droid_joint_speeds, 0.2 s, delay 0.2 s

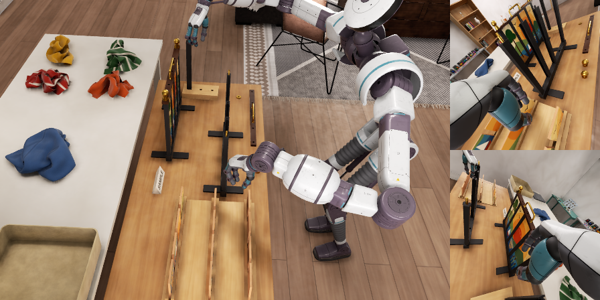R joints 103 69 -62 88 104 -73 -31, 749 -463 392, -1 0 -100, 68 73 -1, 41, tips 22 27 153, 30 88 154, 5 89 154. L joints 55 67 -28 113 82 -64 -18, 643 340 215, 0 1 -100, -66 75 1, 23, tips 21 -36 153, 30 -80 155, 6 -80 154. Torso joints 440. Base. Camera 884 1495 1453, -11 -73 -67, -99 11 4

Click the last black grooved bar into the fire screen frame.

[0.17, -0.14, -0.13, -0.65, 0.12, -0.16, -0.52, 0.66, 0.000, 0.000, 0.000, 0.000, 0.000, 0.000, 0.000, 0.000, 0.000, 0.00, 0.00, 0.00, 0.00, 0.00, 0.00, 0.00, 0.80, 0.000, 0.000, 0.000, 0.000, 0.000, 0.000, 0.000, 0.000, 0.000, -0.001, 0.000, 0.000, 0.00]
